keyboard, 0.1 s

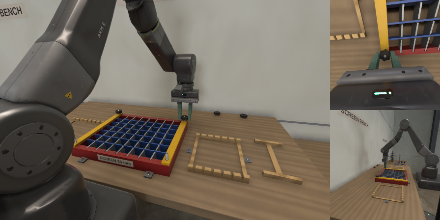R 81 279 635, 0 100 0, -95 0 30, 31. Base. Camera 345, -1 36 93, 100 2 0

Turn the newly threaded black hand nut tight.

> z15
